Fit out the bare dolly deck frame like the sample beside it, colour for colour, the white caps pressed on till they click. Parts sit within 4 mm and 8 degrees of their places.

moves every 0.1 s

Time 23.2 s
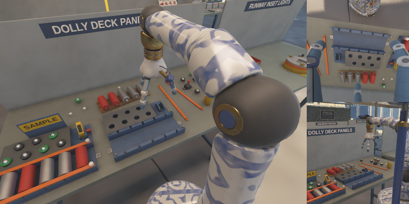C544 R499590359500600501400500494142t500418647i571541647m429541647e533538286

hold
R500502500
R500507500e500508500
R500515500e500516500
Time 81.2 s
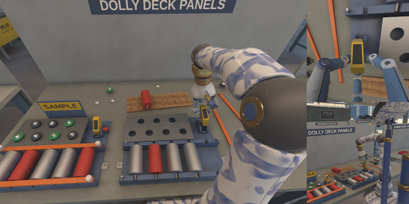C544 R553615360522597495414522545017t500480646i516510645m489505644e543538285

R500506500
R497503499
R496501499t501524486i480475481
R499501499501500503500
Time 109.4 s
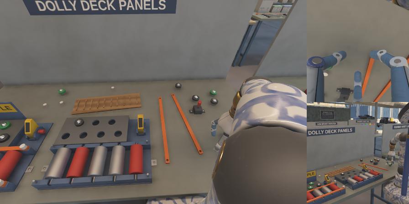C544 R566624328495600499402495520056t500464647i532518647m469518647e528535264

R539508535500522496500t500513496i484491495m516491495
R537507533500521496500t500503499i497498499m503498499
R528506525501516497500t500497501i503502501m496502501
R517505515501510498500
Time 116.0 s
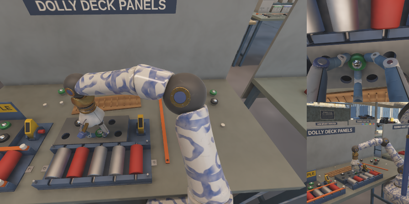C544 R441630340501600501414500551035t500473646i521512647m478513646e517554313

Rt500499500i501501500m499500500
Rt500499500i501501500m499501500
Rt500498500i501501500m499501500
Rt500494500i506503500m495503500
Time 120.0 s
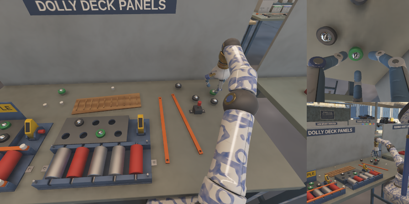C544 R588627418505599514505486599052t500466647i530517647m471517646e567580332

R500500500
hold
R500501500t500503500i497498500m502499500
R500509500498500501500t500505500i495497500m504498500
R501516499496500502500t500505500m504498500
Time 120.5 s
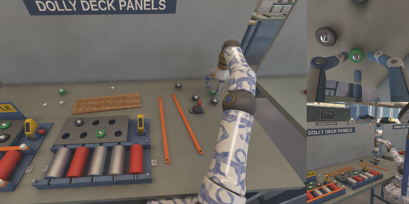C544 R588629418504599512506488599045t500470647i526515647m473515646e567582332

R501518500t500505500i495497500m504498500
R500515499t500505500i495497500m504498500
R500510499t500502500i495497500m504498500
R500505500t500499500i500499500m504498500
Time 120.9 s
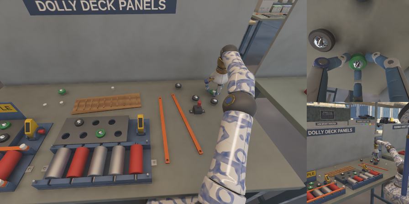C544 R588635418504599510505490599037t500474647i523513647m476514647e568583333

Rt500504498i494497497m505497498
Rt500512496i486492494m512493495
Rt500514495i483491492m514492493
hold
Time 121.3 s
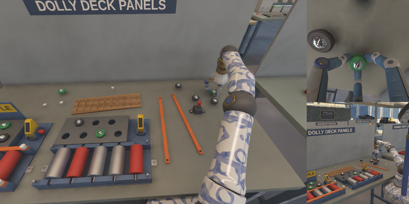C544 R588635418504599510505490599034t500475646i521513646m477513646e568583333

hold
R500492500501501500500i485491493m514492494
R498484499
R491478496
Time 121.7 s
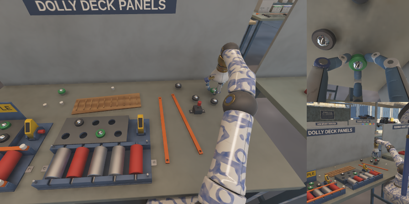C544 R587631417504599511506489599034t500475646i521512646m478513646e568582332

R481475492499499500500
R464474485499498500500t500513494i483490491m516490492e495467481
R449475478499498500500t500515494i480489490m518489491
R442477474500498500500t500517493i479488489m520488490
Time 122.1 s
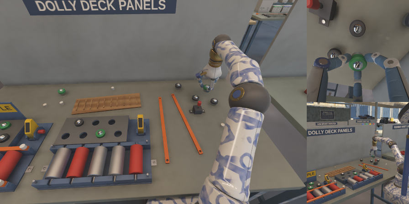C544 R570621410504599510504490599034t500475646i521512646m477512646e565569325

R440481473500498501500m521488489
R440485473499498501500
R440487474499497501500t500516493
R439490474
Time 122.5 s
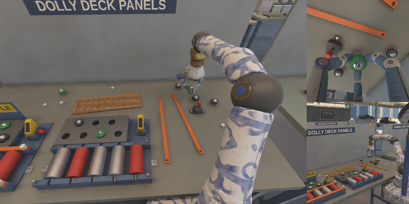C544 R544615398503599510500489599034t500476646i521512646m477513646e556554313

R439492474499498501500e482483483
R439493474500498500500e482486486
R440495474500498500500
R440496474499497501500
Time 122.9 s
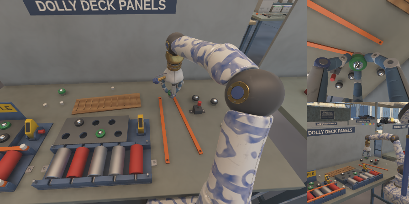C544 R518613387504599511497489599034t500476646i521512646m478513646e548547306

R440498475499497501500
R440500474
R440501474500498501500
R440503474500497501500
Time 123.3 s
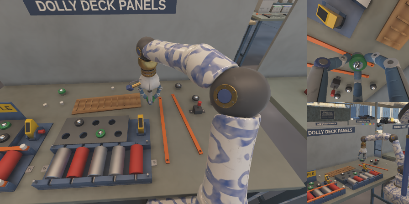C544 R492613375503599511494490599034t500476646i521512646m478513646e538545303

R440505474e481503506
R440506474500498500500
R441508475499497500500
R441509475
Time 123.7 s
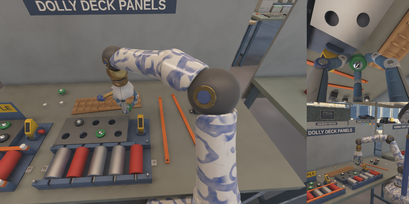C544 R466617364503599510491490599034t500476646i521512646m478513646e528547306

R445511476500498501500
R458510481
R474508488500499501500
R489505495
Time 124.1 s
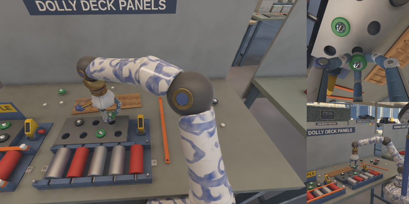C544 R450621357502599510489490599034t500476646i521512646m478513646e518551309

R497503499
hold
hold
hold
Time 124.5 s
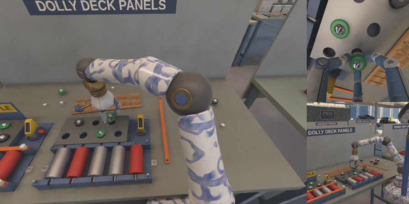C544 R449622357502599510489490599034t500476646i521512646m478513646e518551310

R501504500
R501510501499500501500
R501512501e503505508
R501510501499500500500e502504507
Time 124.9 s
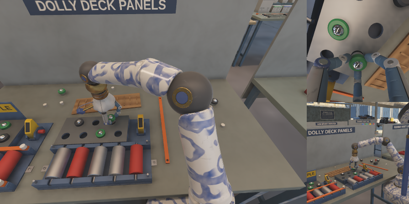C544 R450626357501600509489491599034t500476646i521512646m478513646e519552311

R501508500
R500507499
hold
R500501500
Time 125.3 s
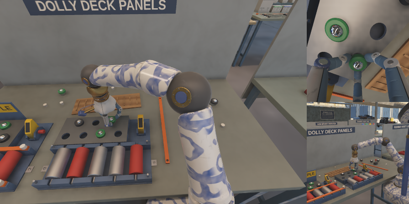C544 R450629357501600509489492599034t500476646i521512646m478513646e519553312

hold
hold
R500500500t500512495i484490492m516492492
Rt500504499i494497498m506497498
R500500500t500499500i500501500m499500500
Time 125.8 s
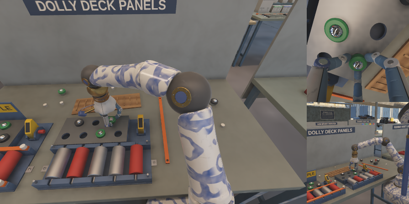C544 R450629357501600509489492599035t500475646i521512646m477513646e519553312

Rt500499500i501501500m499500500
Rt500499500i501501500m499501500
Rt500498500i502501500m499501500
Rt500494500i505503500m495503500
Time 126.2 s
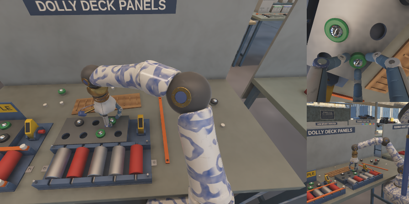C544 R450629357501600509489492599039t500473647i523514647m476514646e519553312

Rt500492500i507504500m494504500
Ri506503500m495503500
Rt500496500i504502500
R500498500t500501500i501500500m500500501
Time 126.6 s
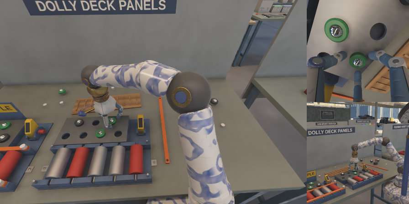C544 R450629357501600509489492599054t500465647i530518647m470517646e519553312

R500487500t500501500i499499500m501500500
R502476500
R509473503
R519476509
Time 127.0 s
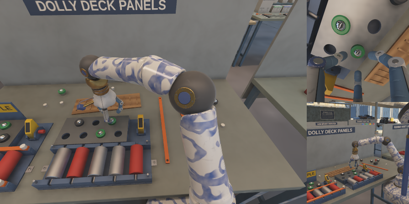C544 R452619358501600509489491599052t500466647i529517647m471517646e520551310

R535480516499499500500
R550483522
R557487524498499500500
R558491525498498500500e528496497
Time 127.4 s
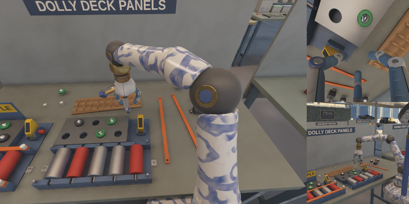C544 R470613366501600507487493599052t500466647i529517647m471517646e529547307

R559495526e527499499
R559498525499499499500
R558501525498499499500
R558504525
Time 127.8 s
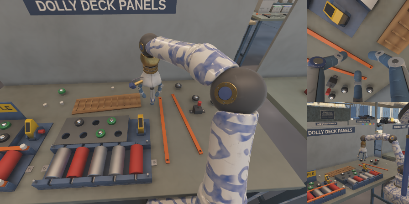C544 R499612379501600504485496599052t500466647i529517647m471517646e540547307

R559507525499499500500
R558508525499499500500
R558509526499499500500
R558510525499499499500e524515515
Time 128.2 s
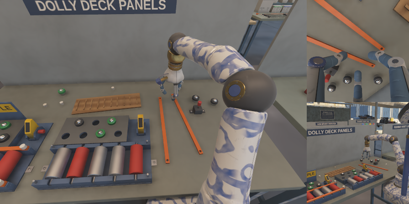C544 R525616390500600503483497599052t500466647i529517647m471517646e549551311

R559511525499499499500
R558512525499499500500
R557512524499499500500
R554512523
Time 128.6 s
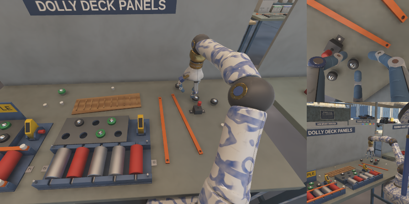C544 R547620400499600501482499598052t500466647i529517647m471517646e559560319

R540513518500499499500
R525512511500499499500
R511510505
R503509502
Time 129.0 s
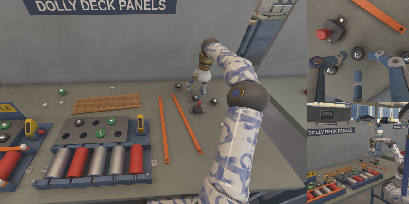C544 R559626405500600500481500598052t500466647i529517647m471517646e563567324

R500505500
hold
hold
hold
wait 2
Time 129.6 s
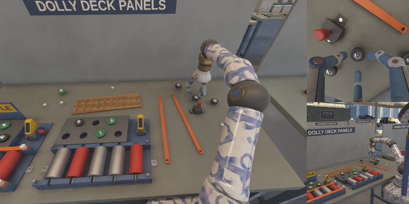C544 R559627405500600500481500598052t500466647i529517647m471517646e563567324

R499509500t500505500i495497500m504498500
R498518500499500500500
R499519500t500505500i495497500m504498500
R499515500t500505500i495497500m504498500
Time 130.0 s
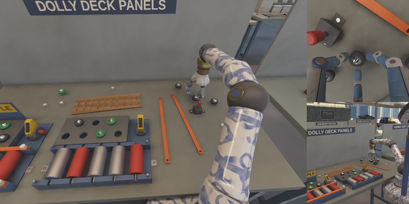C544 R559632405500600499481501598043t500470647i525514647m474515646e563568324

R500510499t500505500i495497500m504497500
R500505500t500499500i495497500
Rt500503499i496498498m503498499
Rt500510496i488493494m511493495
